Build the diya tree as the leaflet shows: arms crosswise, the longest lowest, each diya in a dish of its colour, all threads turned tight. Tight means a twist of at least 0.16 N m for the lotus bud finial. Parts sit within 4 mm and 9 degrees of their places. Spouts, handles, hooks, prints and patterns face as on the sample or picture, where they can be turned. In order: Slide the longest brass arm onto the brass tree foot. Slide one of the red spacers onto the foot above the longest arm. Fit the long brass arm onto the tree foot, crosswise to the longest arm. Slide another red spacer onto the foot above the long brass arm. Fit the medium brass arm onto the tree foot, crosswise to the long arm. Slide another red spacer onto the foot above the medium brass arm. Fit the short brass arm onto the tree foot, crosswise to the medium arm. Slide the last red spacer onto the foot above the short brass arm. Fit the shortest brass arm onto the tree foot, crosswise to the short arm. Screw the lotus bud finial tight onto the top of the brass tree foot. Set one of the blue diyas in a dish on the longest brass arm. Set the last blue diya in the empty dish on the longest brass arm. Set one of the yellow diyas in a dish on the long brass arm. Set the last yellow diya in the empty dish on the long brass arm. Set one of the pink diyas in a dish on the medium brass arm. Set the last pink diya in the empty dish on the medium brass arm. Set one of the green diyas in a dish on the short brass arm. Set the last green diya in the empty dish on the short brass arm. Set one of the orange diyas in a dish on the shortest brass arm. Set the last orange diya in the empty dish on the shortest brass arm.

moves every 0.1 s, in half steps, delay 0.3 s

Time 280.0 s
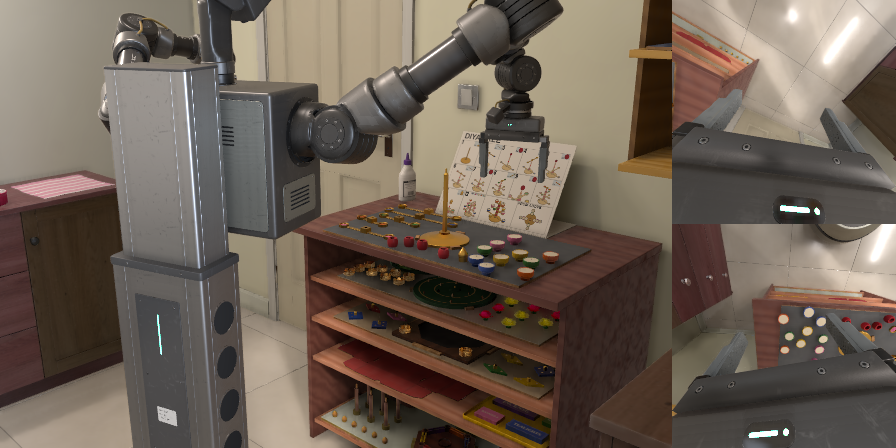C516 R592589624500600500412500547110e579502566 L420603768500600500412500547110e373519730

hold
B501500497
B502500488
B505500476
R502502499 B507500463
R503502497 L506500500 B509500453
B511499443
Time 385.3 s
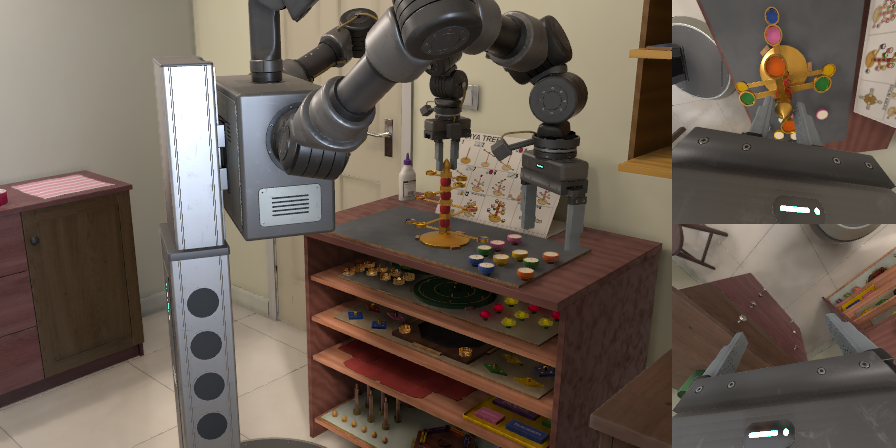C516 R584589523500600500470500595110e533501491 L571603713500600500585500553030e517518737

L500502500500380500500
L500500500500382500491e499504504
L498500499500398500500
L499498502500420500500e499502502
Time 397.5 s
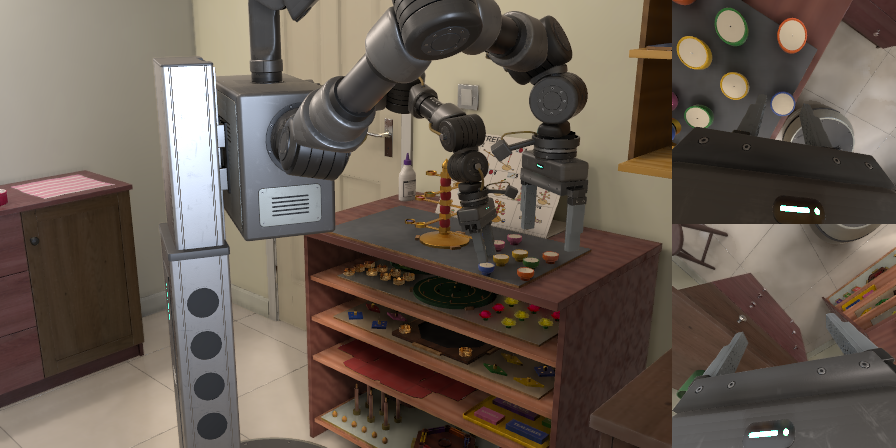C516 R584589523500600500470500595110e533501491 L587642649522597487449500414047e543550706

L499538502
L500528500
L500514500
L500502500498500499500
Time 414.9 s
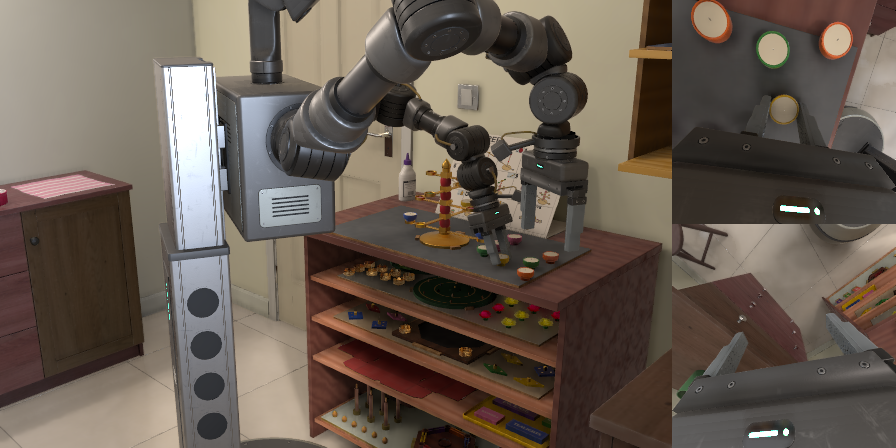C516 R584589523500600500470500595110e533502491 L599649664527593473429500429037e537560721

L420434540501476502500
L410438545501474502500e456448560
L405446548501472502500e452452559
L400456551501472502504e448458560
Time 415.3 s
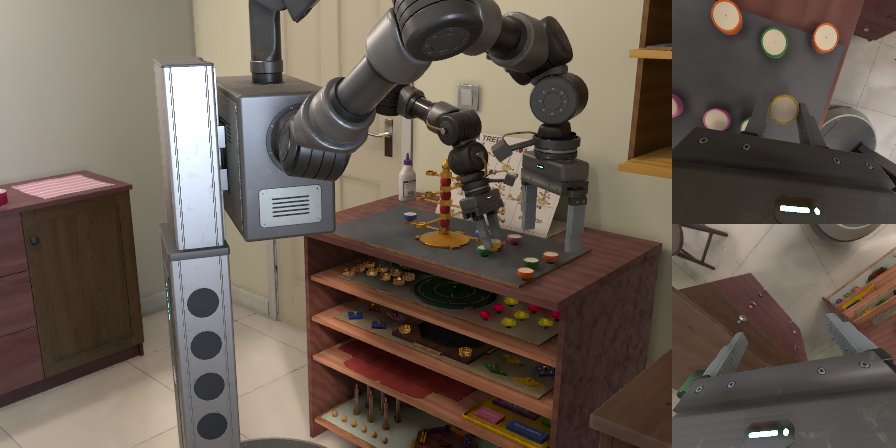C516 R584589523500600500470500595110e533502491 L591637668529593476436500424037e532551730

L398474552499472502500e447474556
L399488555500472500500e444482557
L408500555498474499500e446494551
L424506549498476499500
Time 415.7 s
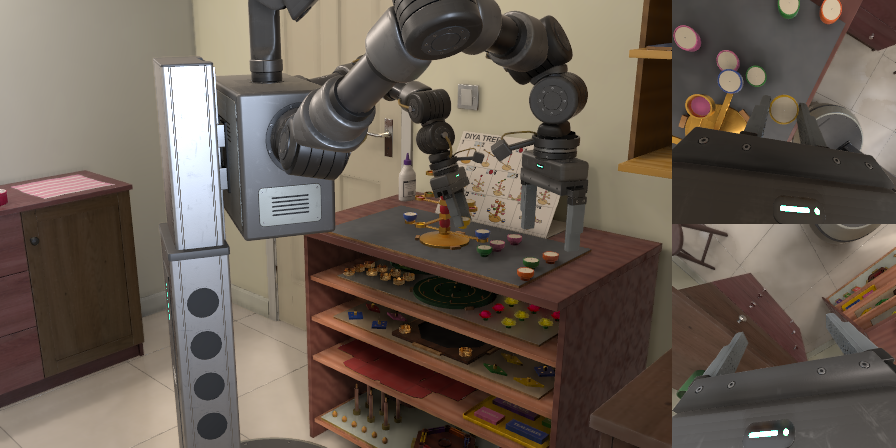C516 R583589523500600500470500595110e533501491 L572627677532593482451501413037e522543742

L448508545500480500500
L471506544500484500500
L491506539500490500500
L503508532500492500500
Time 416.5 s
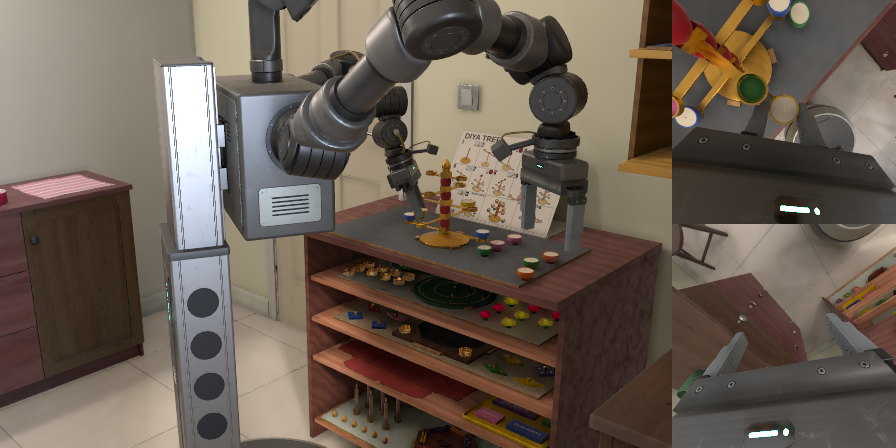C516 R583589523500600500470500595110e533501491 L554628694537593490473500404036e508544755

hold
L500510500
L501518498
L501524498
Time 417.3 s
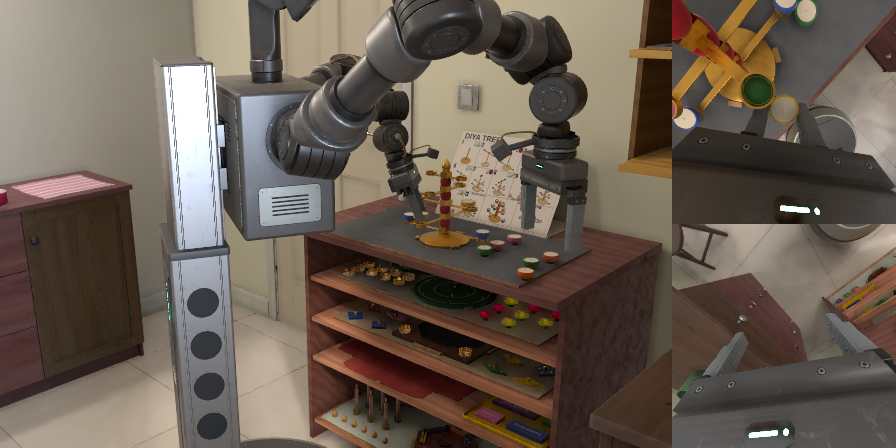C516 R584589523500600500470500595110e533501491 L554632695536593490474500404036e508548755

hold
L500502500499500502511
hold
hold
hold
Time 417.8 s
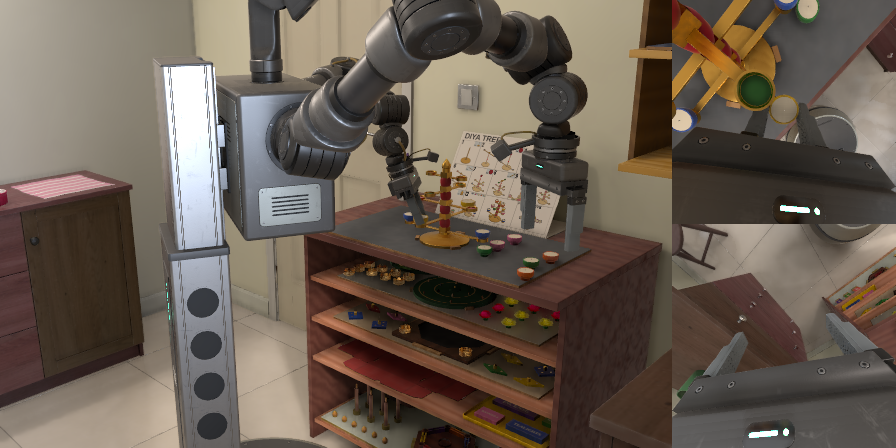C516 R583589523500600500470500595110e533501491 L554633695536593490474500404036e508548755

L496486501
L486466504
L482450497
L480448482501500502500e506446487
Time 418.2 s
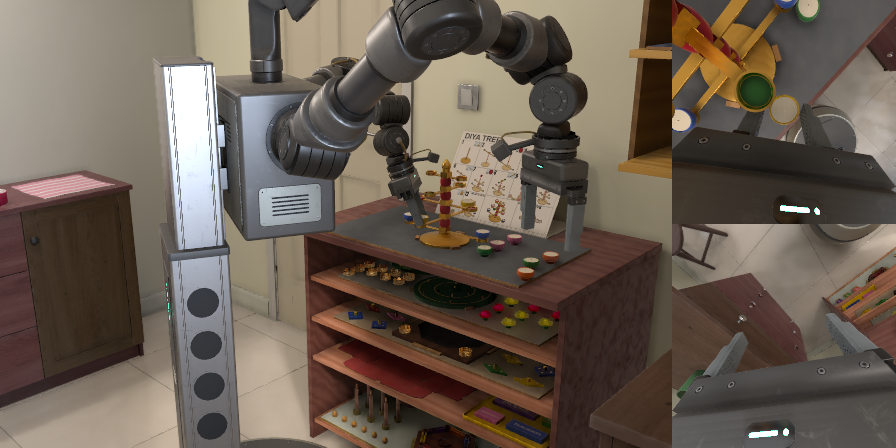C516 R584589523500600500470500595110e533501491 L554633695536593490474500404047e508548755

L496458462502500507500
L521470441503500511500
L552488436504500516500
L579502441505500518500
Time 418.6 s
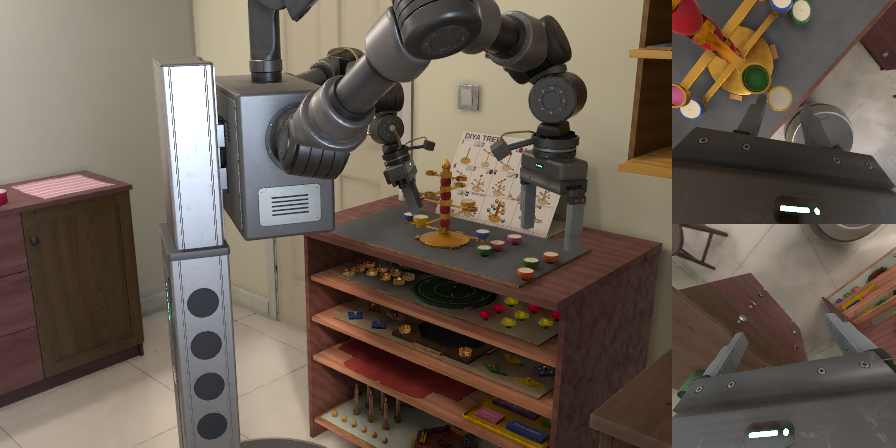C516 R583589524500600500470500595110e533501491 L551623692535593490474500404047e509539753

L598514455505500520500
L607520468505500520500
L607526481505500518500e562510414
L608530491505500518500
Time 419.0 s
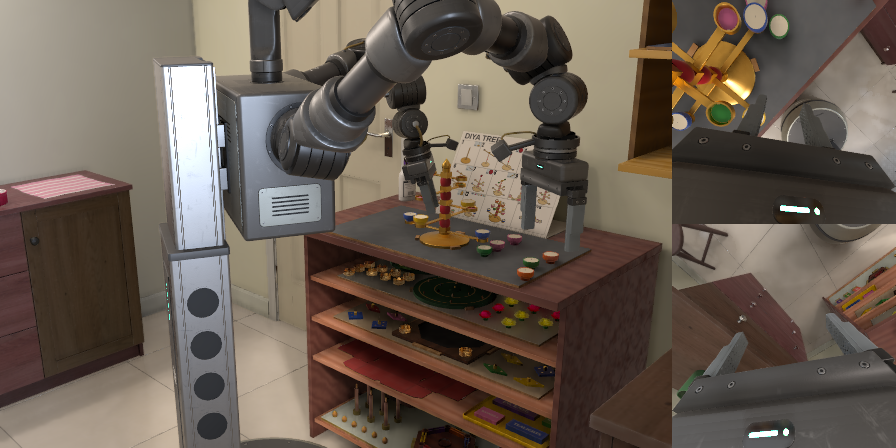C516 R583589523500600500470500595110e533501491 L565623680523597493474500404047e524536737

L607534510506502516500
L600540535506500516500
L584552555504500514500
L569558565505500512500
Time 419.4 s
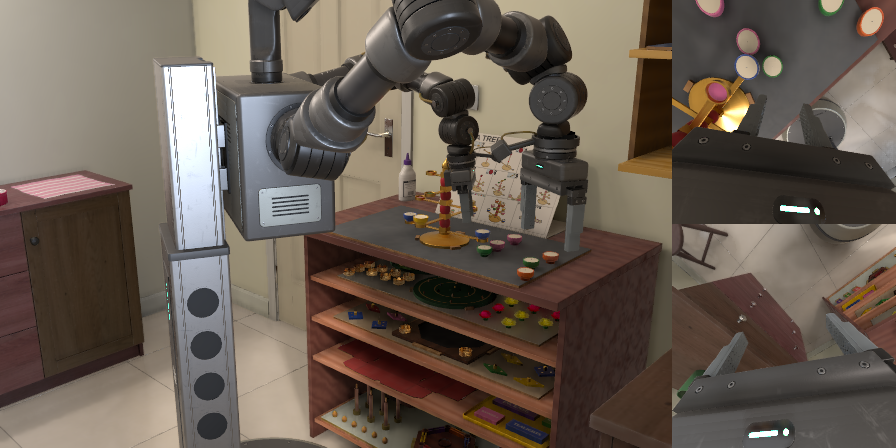C516 R583589523500600500470500595110e533502491 L585628678510599496473499404047e536539720

L548558557504500507500
L532550540503500505500
L516534523
L507516512502500501500
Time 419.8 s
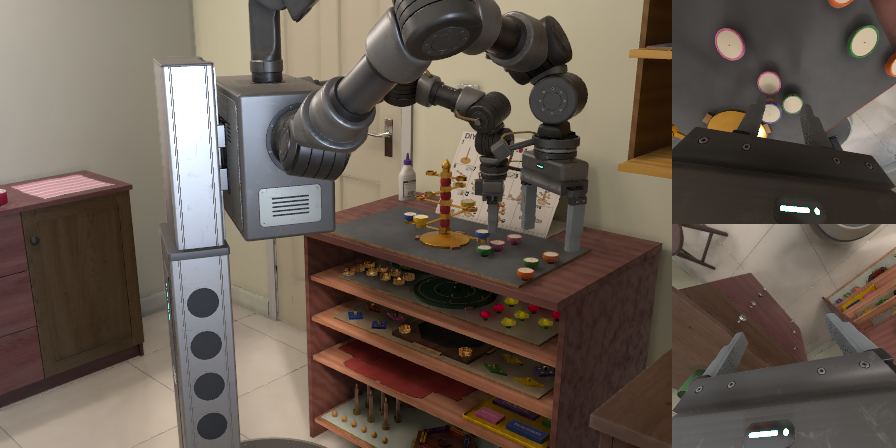C516 R584589523500600500470500595110e533502491 L599638688501600499474499404047e543548706

hold
hold
L500500500
L500504500
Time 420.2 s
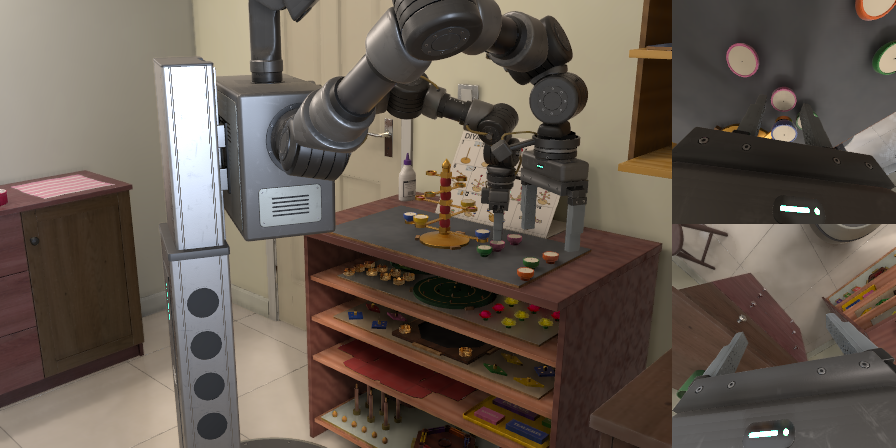C516 R583589523500600500470500595110e533502491 L602643691500600500474500404047e544553702

L500516500
L498530501
L499538502
L499536502
L500524500
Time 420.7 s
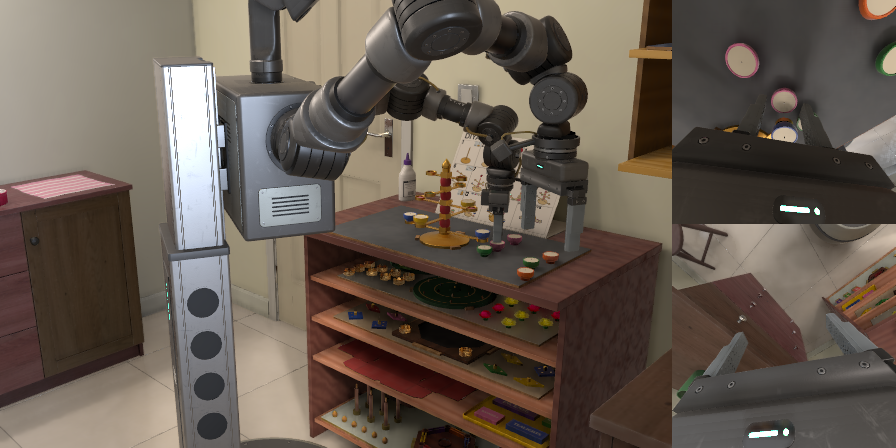C516 R583589523500600500470500595110e533502491 L602646691500600500474500404047e544555702

L499508502
hold
L499500502500500500486
L500500500
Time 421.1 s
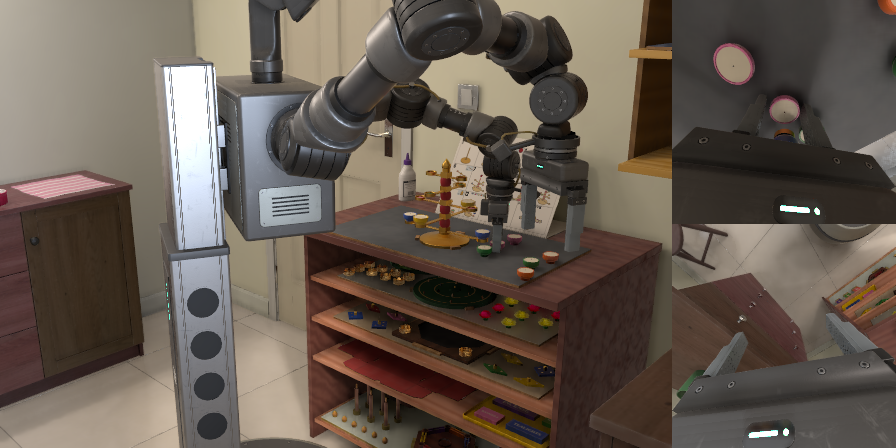C516 R584589523500600500470500595110e533502491 L602651691500600500474500404047e544558701

hold
hold
L500496500
L502486501
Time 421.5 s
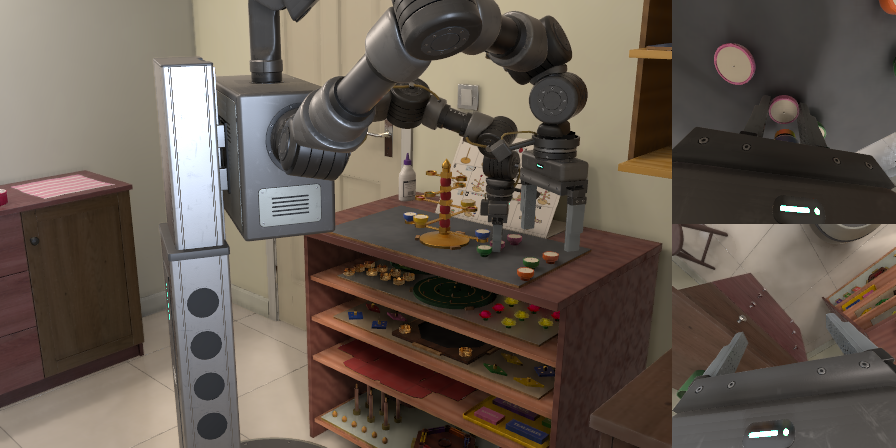C516 R584589523500600500470500595110e533502491 L602651691500600500474500404037e544558701

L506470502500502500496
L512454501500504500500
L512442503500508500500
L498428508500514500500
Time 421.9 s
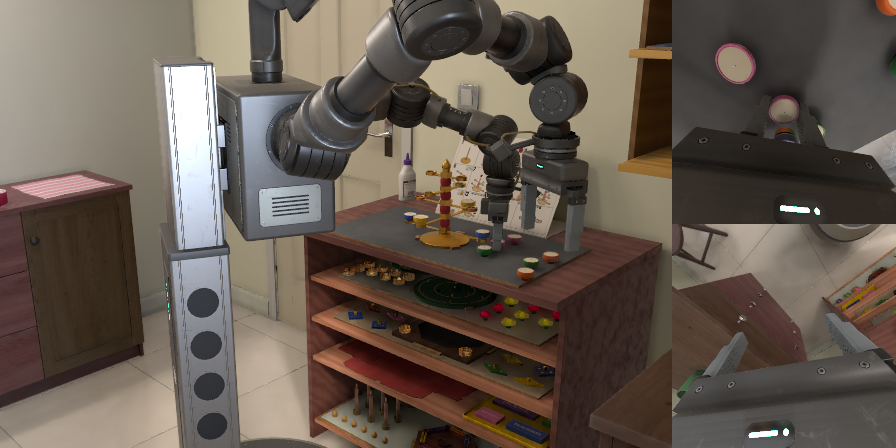C516 R584589523500600500470500595110e533502491 L602648691500600500473500404036e544557701

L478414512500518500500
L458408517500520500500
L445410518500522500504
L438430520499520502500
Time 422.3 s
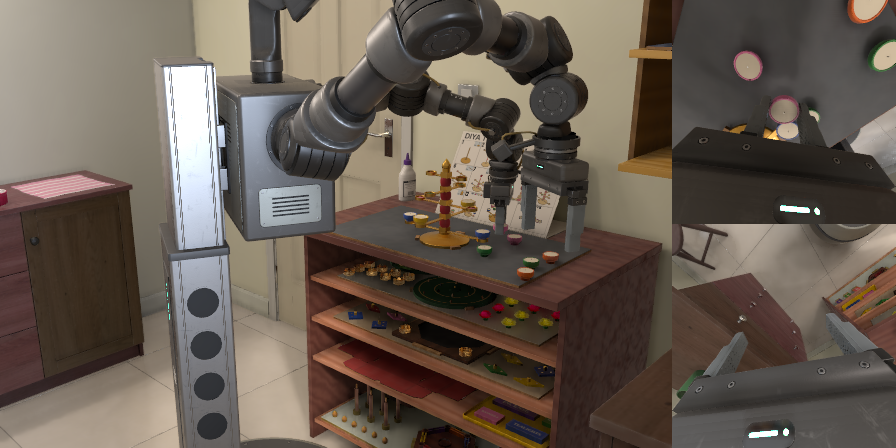C516 R584589523500600500470500595110e533502491 L602635693500600500465500406037e543547704

L438452520499518502500
L448480516499512502500
L461496512499508502500
L477500506
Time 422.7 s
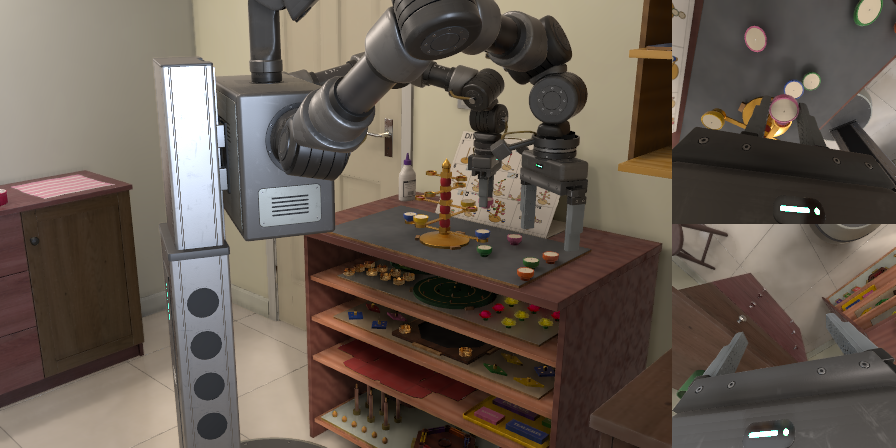C516 R583589523500600500470500595110e533502491 L591621696501600500453501412036e535533718

L491500502
hold
hold
hold
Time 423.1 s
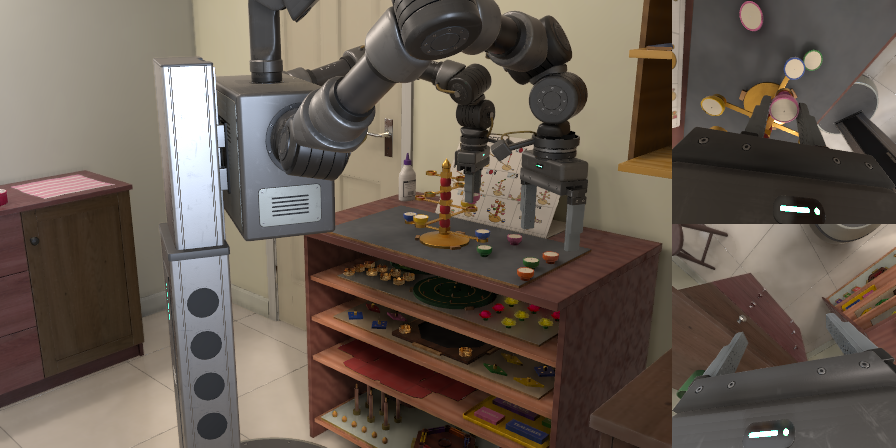C516 R583589523500600500470500595110e533502491 L586620698500600500450500413036e532532723

L499510502
L499518502
L499524502
L500520500
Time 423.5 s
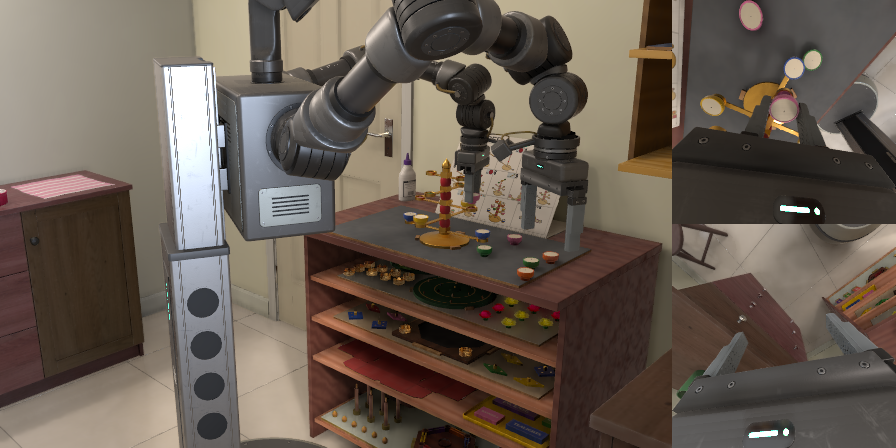C516 R583589523500600500470500595110e533502491 L586621698500600500450500413036e533532723

L500514500
hold
hold
hold
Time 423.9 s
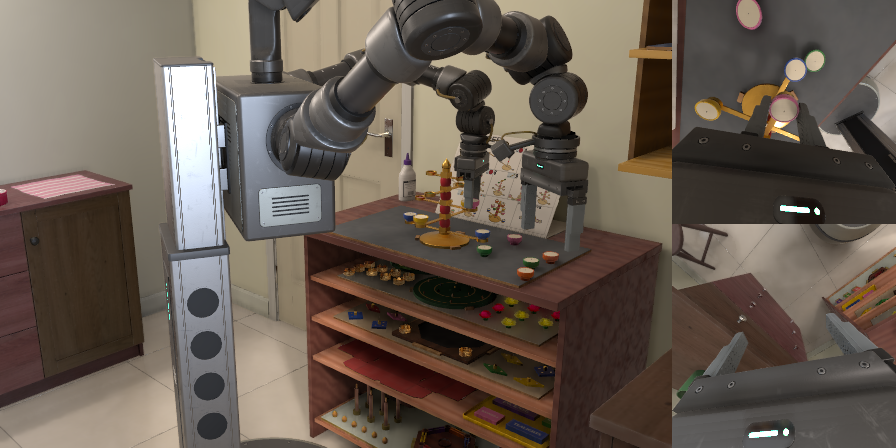C516 R583589523500600500470500595110e533501491 L586624698500600500450500413036e533534723

L498504499498502499511
hold
L500504500500500500500
L500504500
L502496499
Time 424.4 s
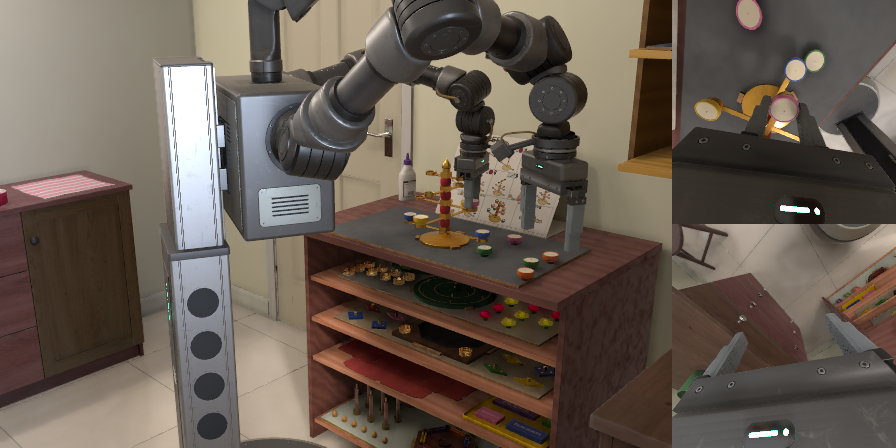C516 R583589523500600500470500595110e533502491 L586624698500600500450500414036e533535724

L508478494
L517460490
L528460489499500498500
L538476492497500495500
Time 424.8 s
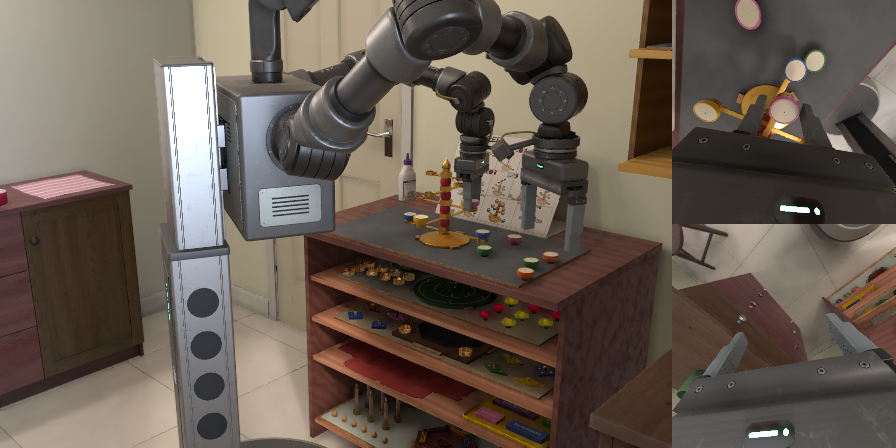C516 R584589523500600500470500595110e533502491 L586624698500600500450500413047e533534722

L556510499493500488500
L572544510490500483500
L579570520489500480500
L578578526489500480500
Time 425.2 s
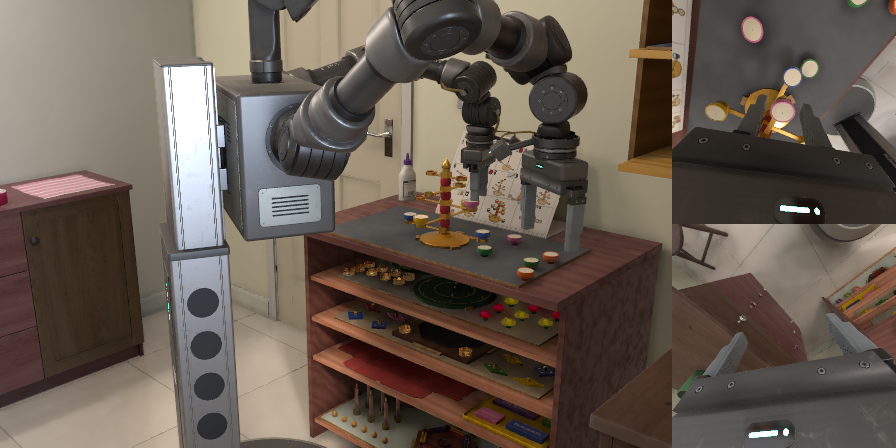C516 R583589523500600500470500595110e533502491 L592618696502600499450500414047e535533718

L573580527489500480500
L568574525491500481500
L551560519494500486500
L534546512496500491500
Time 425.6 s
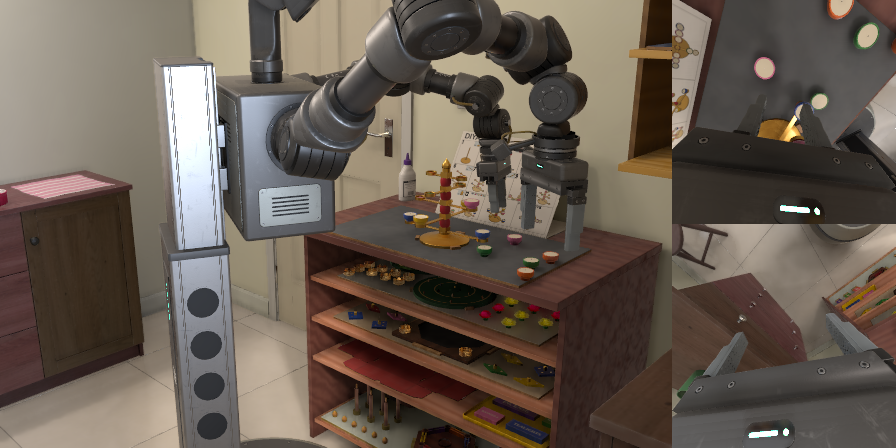C516 R584589523500600500470500595110e533502491 L607631700514599491450499414047e538546717

L515524504
L506510502
hold
hold
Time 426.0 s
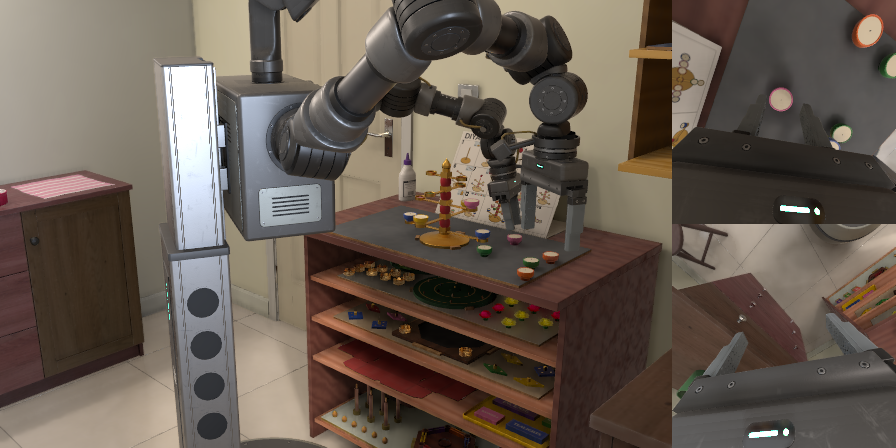C516 R584589523500600500470500595110e533502491 L616642703522597487450500414047e540555714

hold
L500516500
L500530500
L498540499
L500534500
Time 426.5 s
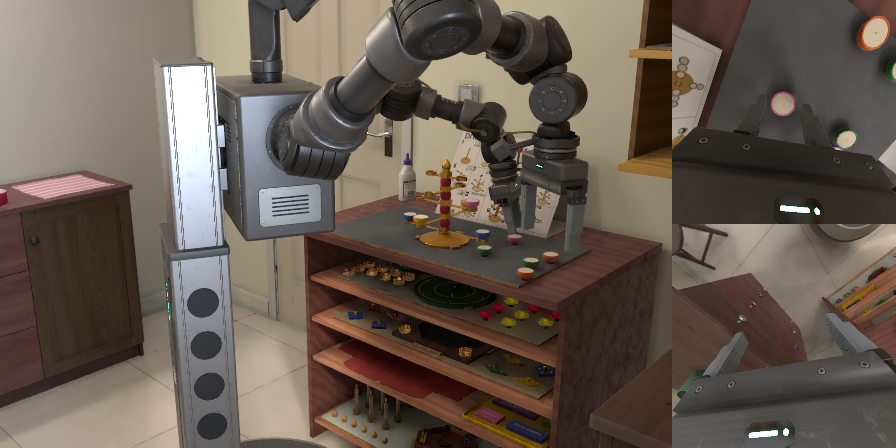C516 R584589523500600500470500595110e533502491 L616642703522597487450500414047e540556714

L498524499
hold
hold
L500500500498500499486
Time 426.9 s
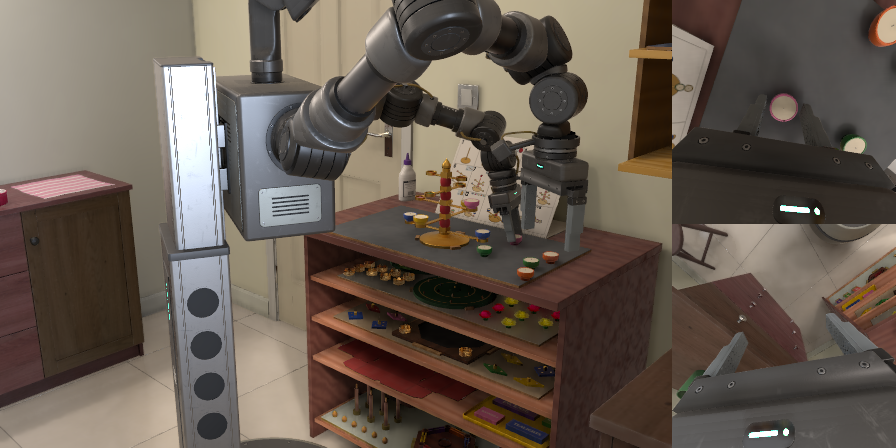C516 R584589523500600500470500595110e533502491 L616649703522597487450500414047e541561713

hold
hold
hold
hold
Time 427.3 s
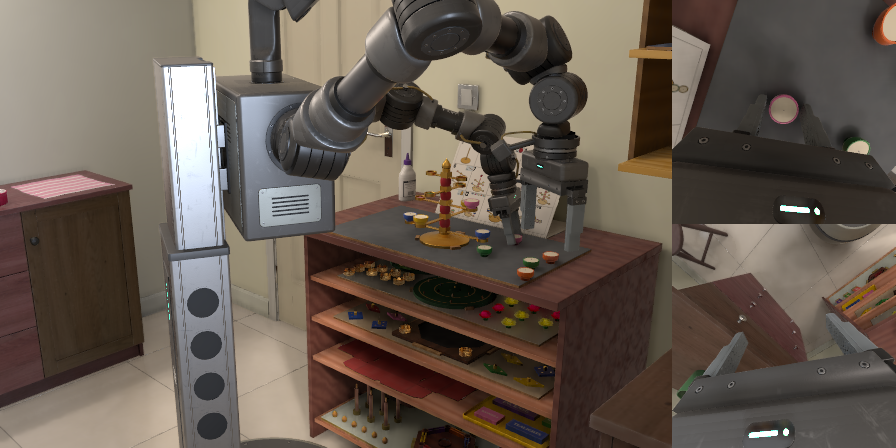C516 R583589523500600500470500595110e533502491 L616650703522597486450500414045e541561713

hold
L499494502500500500496
L496470505500502500500
L491440510502504501500
L480410519502508501500
L467396530501512502500
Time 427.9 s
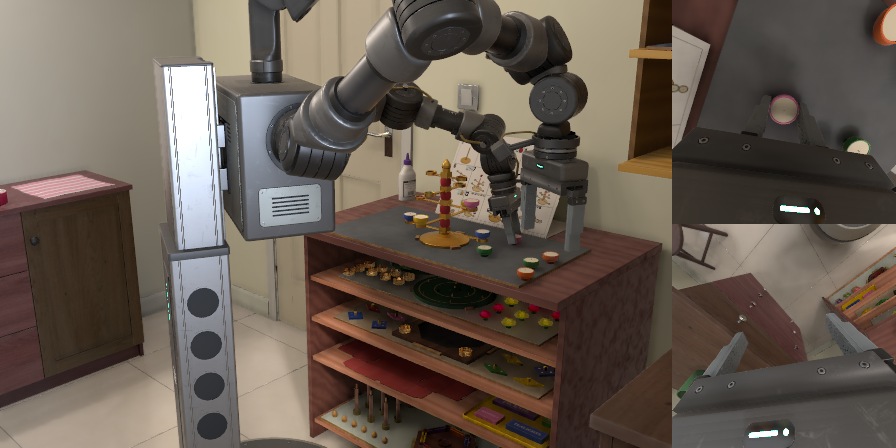C516 R584589523500600500470500595110e533502491 L616648703522597486449499414036e540560714

L457392540499516502500
L450398546499518502500
L439406553499520502500
L429416559499520502500e436424565
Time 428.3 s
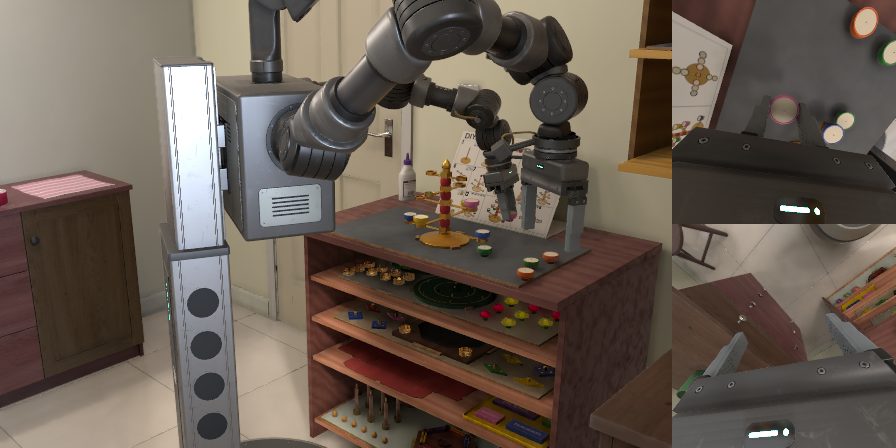C516 R583589523500600500470500595110e533502491 L611630708521597486443500418036e535545723

L417434564499522502500
L409448566500524500500
L400472565498524499500
L395490562498524499500
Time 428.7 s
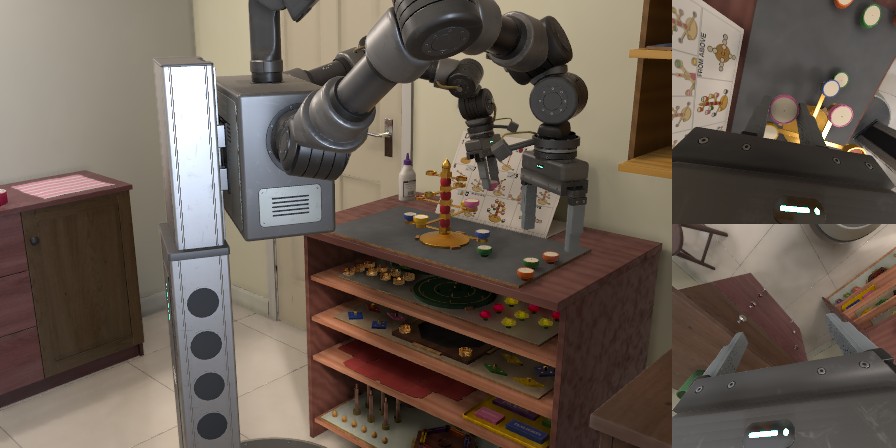C516 R584589523500600500470500595110e533502491 L598613719519597483433500426036e523531736

L389510547498524501500
L387524530500524500500e411514570
L394536501500522500500e422530561
L406540480500520500500
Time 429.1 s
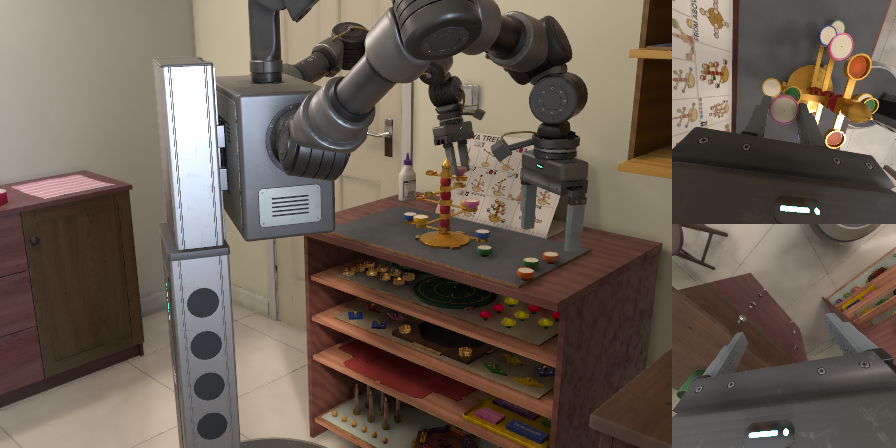C516 R583589523500600500470500595110e533502491 L578610731516597480422500438036e505526752

L430538470499514502500
L456530471499510502500
L480518482
hold
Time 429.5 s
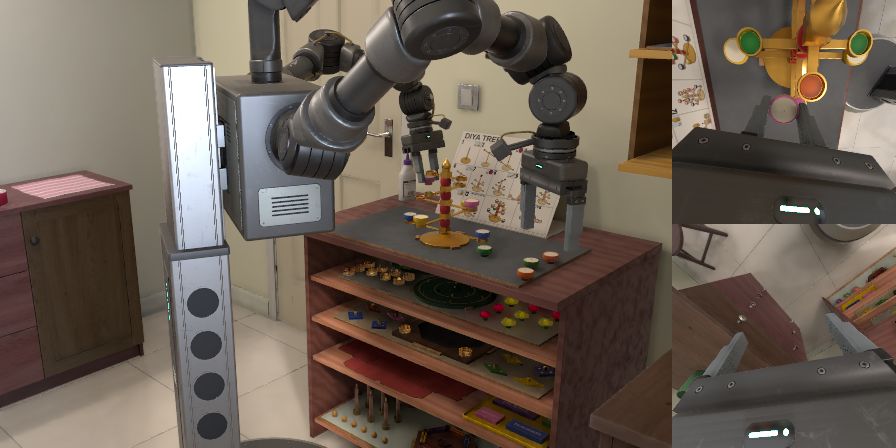C516 R583589523500600500470500595110e533502491 L559617729514597478414501449036e492532761

hold
hold
L501508498
L501518498
L501524498
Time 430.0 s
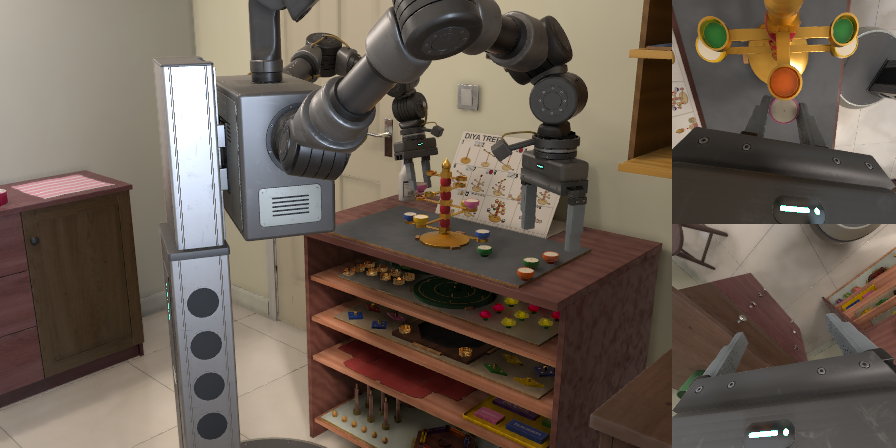C516 R583589523500600500470500595110e533502491 L557620727513597478413500450036e492533762

L500522500
hold
L500504500
hold
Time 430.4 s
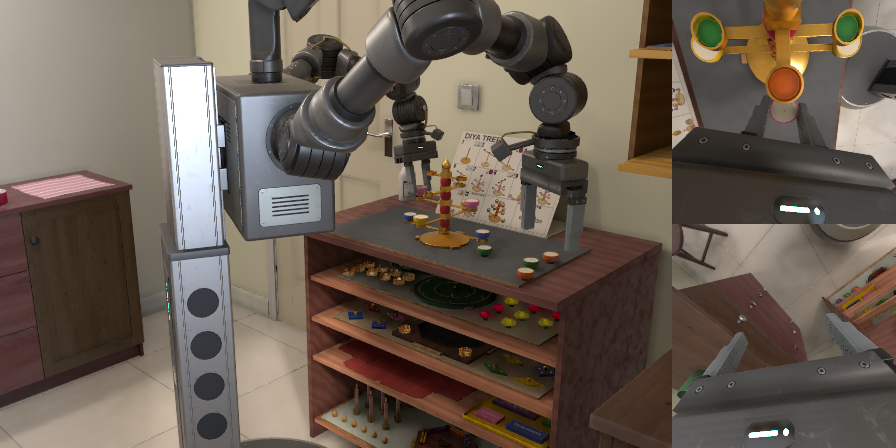C516 R584589523500600500470500595110e533502491 L557623727513597478413500450036e493535762

hold
L500502500498500499511
hold
hold
hold
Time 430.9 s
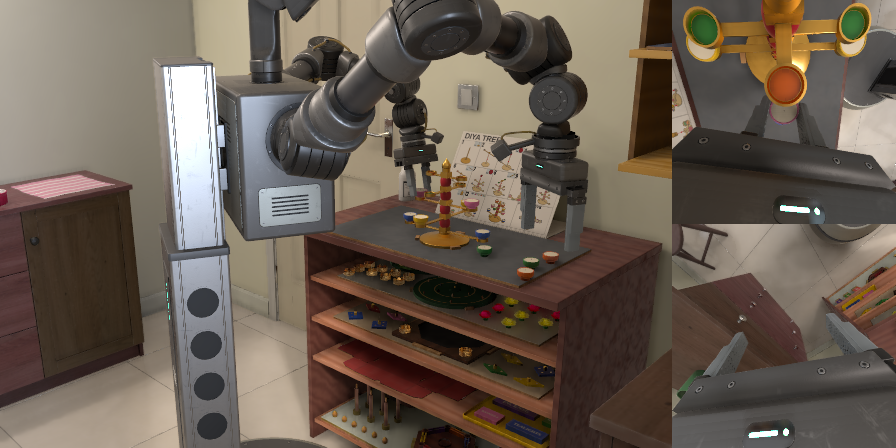C516 R583589523500600500470500595110e533502491 L557624727513597478413500450036e493535762

L502488494
L506466487
L505452483502500501500
L496452486
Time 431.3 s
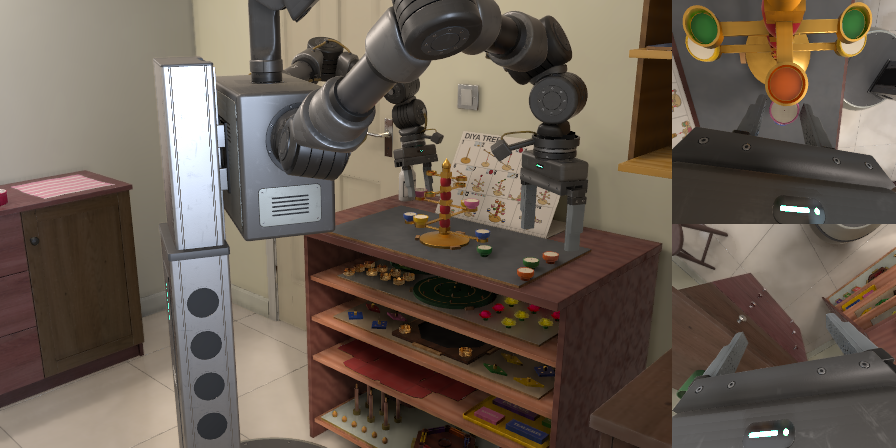C516 R583589523500600500470500595110e533502491 L557624727513596477413500450047e493535762

L470462489504504501500
L441470489505510504500
L433478473511514505500
L451480445512518508500e517462478
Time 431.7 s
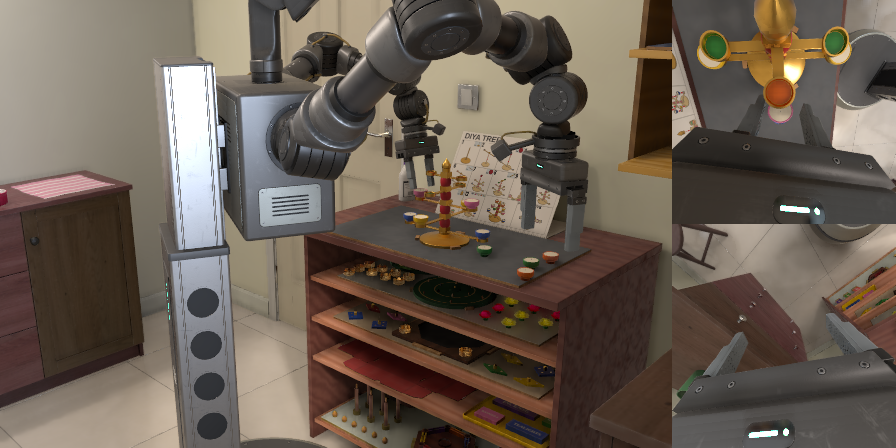C516 R584589523500600500470500595110e533502491 L557616724513597478413500451047e491531762

L489482420514520508500
L530486409514522508500
L558496406515520506500
L571506412513520504500
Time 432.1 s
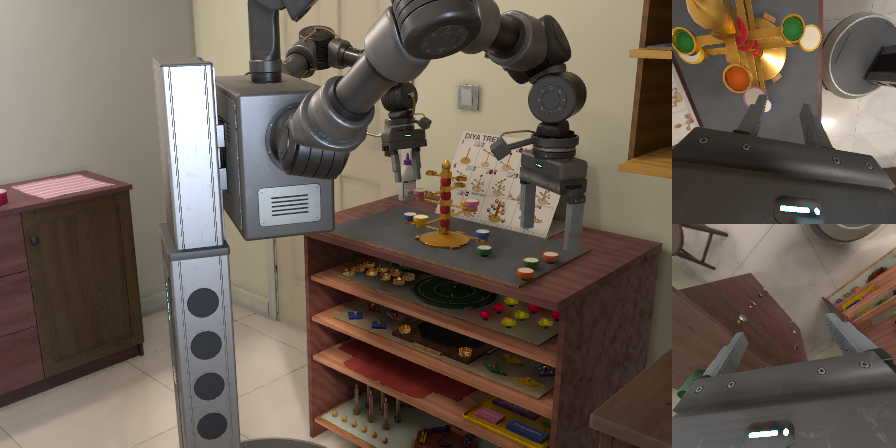C516 R583589524500600500470500595110e533502491 L546611717508598483409500459047e493524758

L575520419513520504500
L575536426513520504500
L577552433514520502500e598520390
L580564446514520502500
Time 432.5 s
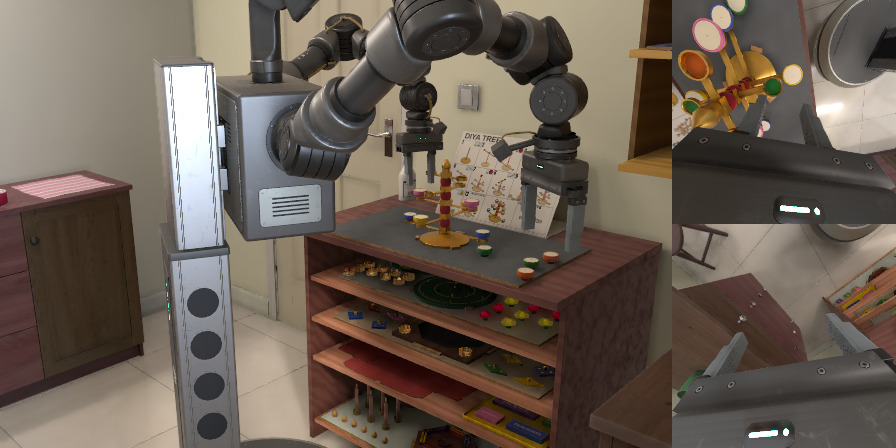C516 R584589523500600500470500595110e533502491 L557611699502600493404500473047e515521741

L580570458515520500500
L581578471515518500500
L578580481513516499500
L577580486513516499500
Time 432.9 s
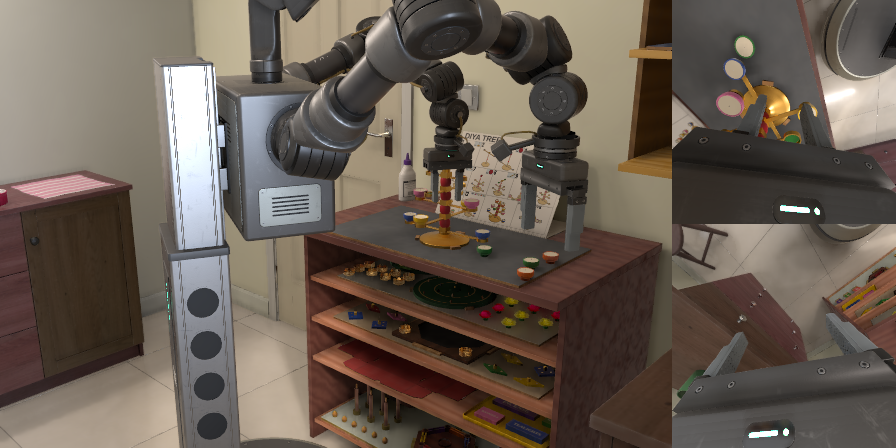C516 R584589523500600500470500595110e533501491 L572621687499600502401499486047e532526719

L563568491511514499500
L545552496507510498500e524556453
L525532501e511540482
L510516503502502499500e506526493
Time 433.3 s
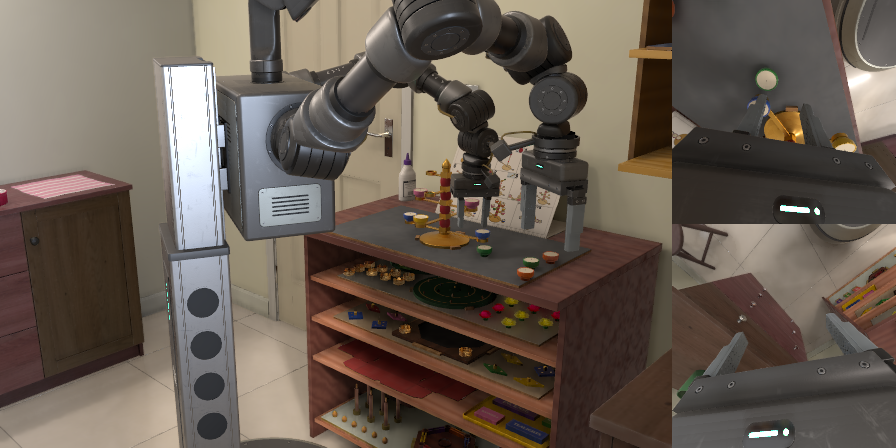C516 R584589523500600500470500595110e533501491 L587637682499599511400499497047e542539702

L503504503e501504498
Le499500502
hold
L499500502
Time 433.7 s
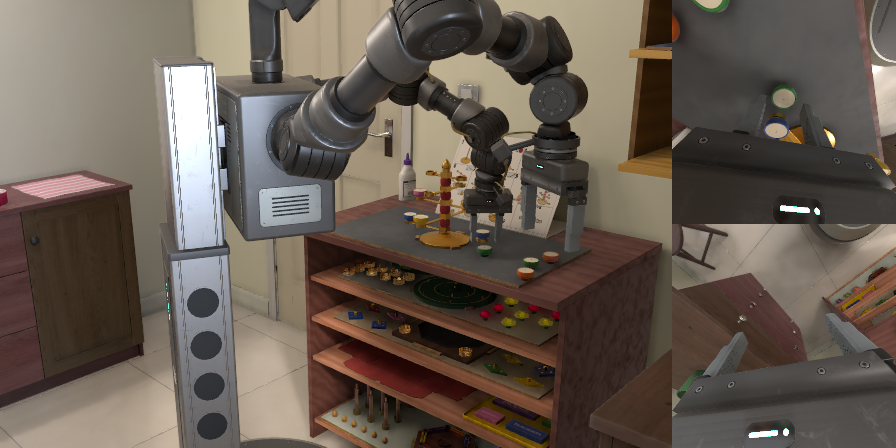C516 R584589523500600500470500595110e533501491 L592642682500599514400500501047e544544699

L499514504
L501530504
L501538504
L501536502
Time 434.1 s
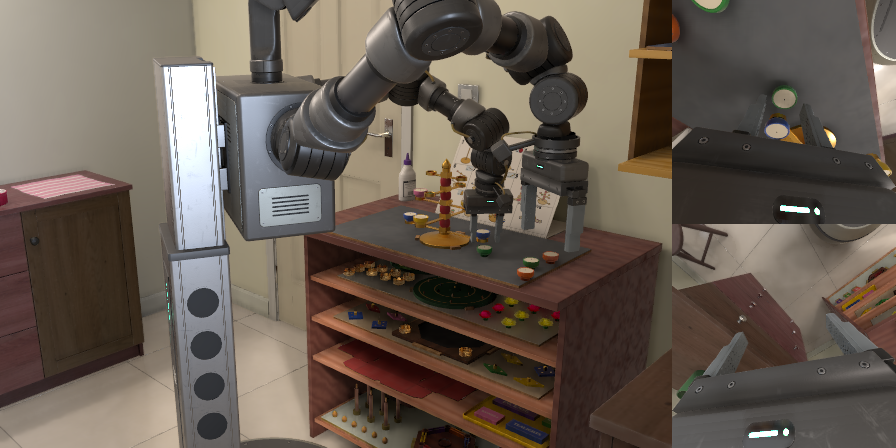C516 R583589523500600500470500595110e533501491 L592642682500599514400500501047e544544699

L500522500
hold
hold
L498500499500500500486
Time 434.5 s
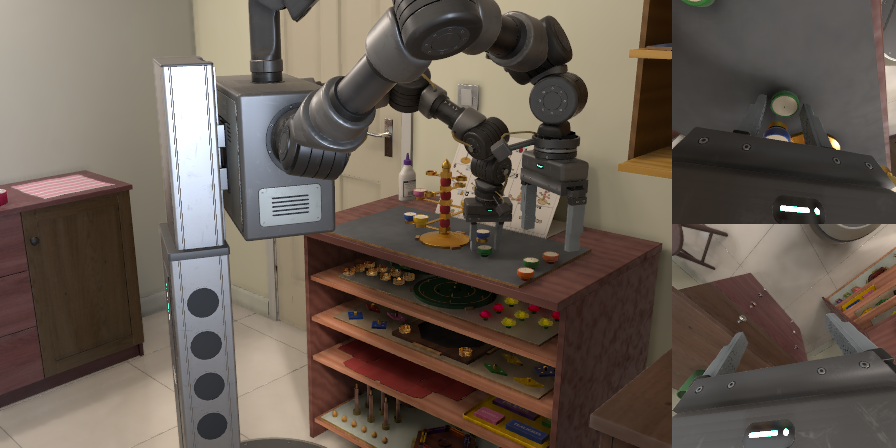C516 R584589523500600500470500595110e533501491 L592649682500599514400500501047e545549698

hold
hold
hold
hold
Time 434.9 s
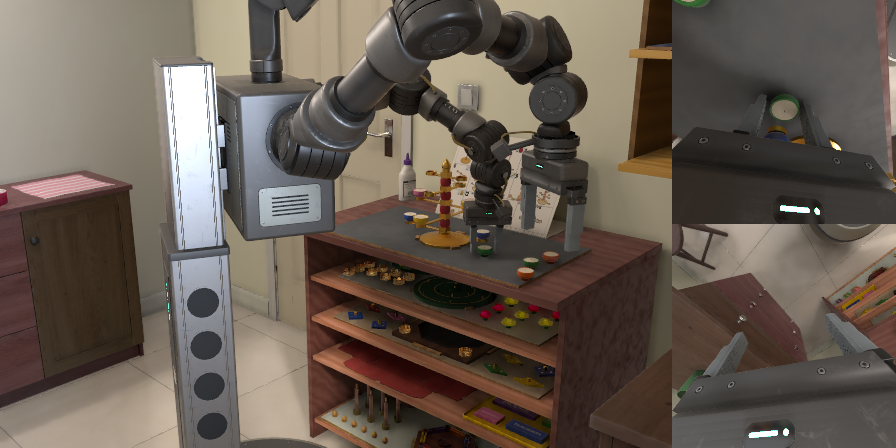C516 R583589523500600500470500595110e533501491 L592650682500599514400500501045e545549698

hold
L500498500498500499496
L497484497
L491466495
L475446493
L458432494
